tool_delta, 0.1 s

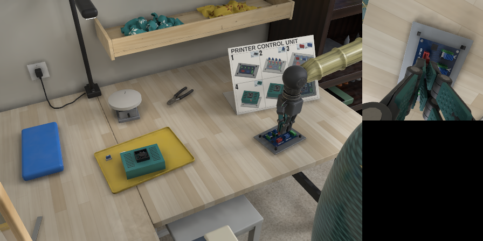R 376 877 1047, -1 100 0, -53 -1 85, 4. Camera 958, -2 62 78, 100 4 0

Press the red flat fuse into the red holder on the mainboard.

R497499503500499500496
